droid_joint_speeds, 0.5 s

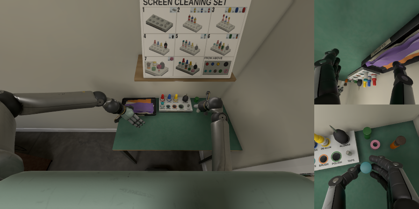R joints 2 3 11 105 -17 -77 105, 580 -313 113, 50 -7 -87, -12 -99 0, 20, tips 0 -20 145, 23 15 146, 0 18 147, -23 14 146. L joints 76 49 -112 104 -33 -11 -13, 517 150 94, 23 -39 -89, 85 52 -1, 126, tips 0 75 145, 23 -74 147, 0 -74 147, -23 -74 147. Torso joints 867. Base. Head 0 54. Camera 127 0 784, 58 0 -81, 0 -100 0

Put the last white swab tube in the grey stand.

[0.08, -0.28, 0.01, -0.07, -0.36, -0.02, -0.36, 0.96, 0.000, 0.000, 0.000, 0.000, 0.000, 0.000, 0.000, 0.002, 0.002, 0.000, 0.000, 0.000, 0.00, 0.00, 0.00, 0.00, 0.00, 0.00, 0.00, 0.00, 0.000, 0.000, 0.000, 0.000, 0.000, 0.000, 0.000, 0.000, 0.000, 0.000, 0.000, 0.000, 0.000, 0.000, 0.000, 0.000, 0.00, 0.00]
